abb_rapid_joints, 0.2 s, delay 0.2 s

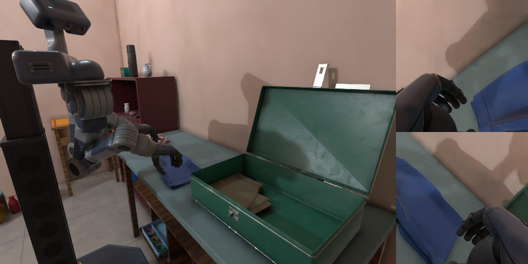R joints 77 -29 -16 143 44 -96 -64, 300 -246 93, 27 6 -96, 94 21 27, 41, tips 15 19 124, 21 75 126, 4 75 125, -13 75 122, -28 77 110. L joints -78 -11 18 131 -46 -85 50, 357 45 105, 38 -1 -92, -92 0 -38, 41, tips 15 -19 124, 21 -75 125, 4 -75 125, -13 -75 122, -28 -77 109. Torso joints 532. Base. Camera -28 -923 450, 55 79 -28, 81 -58 -3
T_ROB_R: MoveAbsJ [77.1,-29.1,-16.0,142.8,43.6,-96.4,-64.1], vmax, fine, tool0;
T_ROB_R: g_MoveTo 40.9;
T_ROB_R: Set_thumb [14.7,19.1,124.3];
T_ROB_R: Set_index [21.3,74.9,125.7];
T_ROB_R: Set_middle [3.8,75.1,125.3];
T_ROB_R: Set_ring [-12.7,75.3,121.9];
T_ROB_R: Set_little [-27.7,77.2,109.6];
T_ROB_L: MoveAbsJ [-77.8,-10.6,17.6,131.2,-46.2,-85.0,49.9], vmax, fine, tool0;
T_ROB_L: g_MoveTo 41.5;
T_ROB_L: Set_thumb [14.6,-18.9,124.4];
T_ROB_L: Set_index [20.8,-75.2,125.2];
T_ROB_L: Set_middle [4.2,-75.5,125.0];
T_ROB_L: Set_ring [-12.9,-75.1,121.7];
T_ROB_L: Set_little [-27.6,-77.5,109.0];
Set_torso [531.8];
Set_base [0.0,0.0,0.0];

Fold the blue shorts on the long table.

T_ROB_R: MoveAbsJ [77.3,-27.1,-17.1,142.8,43.5,-97.2,-61.9], vmax, fine, tool0;
T_ROB_R: g_MoveTo 41.1;
T_ROB_R: Set_thumb [14.9,19.2,124.3];
T_ROB_R: Set_index [21.3,74.6,125.6];
T_ROB_R: Set_middle [3.8,74.8,125.3];
T_ROB_R: Set_ring [-12.7,75.1,121.9];
T_ROB_R: Set_little [-27.6,77.0,109.5];
T_ROB_L: MoveAbsJ [-76.4,-5.9,19.8,132.8,-43.0,-88.5,42.6], vmax, fine, tool0;
T_ROB_L: g_MoveTo 41.6;
T_ROB_L: Set_thumb [14.7,-18.6,124.4];
T_ROB_L: Set_index [20.7,-74.6,125.1];
T_ROB_L: Set_middle [4.2,-74.9,125.0];
T_ROB_L: Set_ring [-12.9,-75.0,121.7];
T_ROB_L: Set_little [-27.5,-77.2,109.0];
Set_base [0.0,-0.2,0.0];
